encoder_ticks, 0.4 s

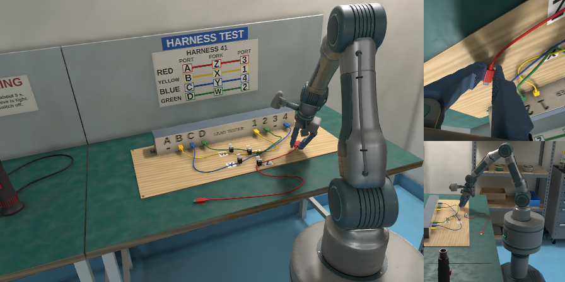R joints 20 19 121 20 23 8, 530 -147 38, 34 2 -94, 67 70 26, 17. Torso joints 35. Base. Camera -435 517 679, 84 -28 -47, -35 -94 -7
2277,2262,3422,2276,2315,2141,17,35,0,0,2048

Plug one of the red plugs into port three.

2313,2407,3152,2307,2606,1754,12,35,0,0,2048
